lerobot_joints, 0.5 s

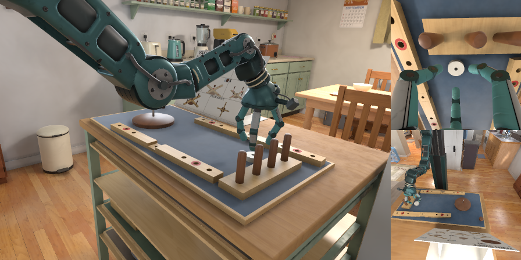R joints -10 41 67 -22 -75 -147, 648 57 71, 0 0 -100, -91 41 0, 60, tips 0 -39 153, 33 19 153, -33 19 153. Torso joints 691. Base. Camera 134 -398 332, 54 77 -34, 83 -56 4
{"j1.pos": -9.6, "j2.pos": 41.3, "j3.pos": 67.1, "j4.pos": -21.6, "j5.pos": -74.7, "j6.pos": -146.8, "grip.pos": 40, "thumb_x.pos": 0.0, "thumb_y.pos": -38.5, "thumb_z.pos": 152.8, "index_x.pos": 32.9, "index_y.pos": 19.0, "index_z.pos": 152.8, "middle_x.pos": -32.9, "middle_y.pos": 19.0, "middle_z.pos": 152.8, "t1.pos": 690.6, "forward.pos": 0.0, "left.pos": 0.0, "turn_left.pos": 0.0}

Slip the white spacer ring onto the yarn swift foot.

{"j1.pos": -10.0, "j2.pos": 40.1, "j3.pos": 61.7, "j4.pos": -23.1, "j5.pos": -68.6, "j6.pos": -143.8, "grip.pos": 41, "thumb_x.pos": 0.0, "thumb_y.pos": -38.5, "thumb_z.pos": 152.8, "index_x.pos": 33.4, "index_y.pos": 18.8, "index_z.pos": 152.8, "middle_x.pos": -33.4, "middle_y.pos": 18.8, "middle_z.pos": 152.8, "t1.pos": 690.6, "forward.pos": 0.0, "left.pos": 0.0, "turn_left.pos": 0.0}
